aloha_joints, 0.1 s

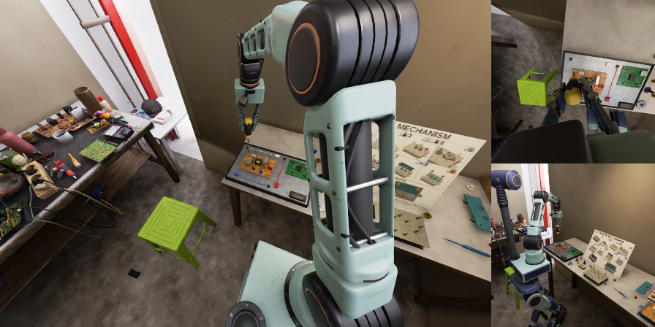R joints -39 33 -3 78 2 66 13, 486 348 1013, 3 2 -100, 39 -92 -1, 31. Torso joints 334. Base. Camera -11 162 1462, 56 22 -80, 37 -93 0
[-0.687, 0.584, -0.051, 1.367, 0.028, 1.156, 0.232, 0.23, 0.334, 0.000, 0.000, 0.000]

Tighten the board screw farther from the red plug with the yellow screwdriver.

[-0.601, 0.581, 0.068, 1.373, -0.025, 1.157, -0.241, 0.17, 0.334, 0.000, 0.000, 0.000]
